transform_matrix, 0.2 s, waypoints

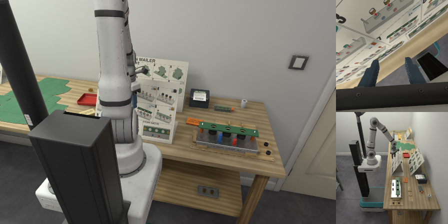R 370 81 187, 0 -1 -100, -57 -82 1, 49. Base. Camera -433 -248 734, 81 15 -57, 20 -98 3
matrix: 0.821 -0.570 -0.003 0.370 -0.570 -0.821 -0.011 0.081 0.004 0.010 -1.000 0.187; gripper: 0.049
base: 0.000 0.000 0.000

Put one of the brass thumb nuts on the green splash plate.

matrix: 0.885 -0.466 -0.001 0.368 -0.466 -0.885 -0.002 0.141 0.000 0.002 -1.000 0.175
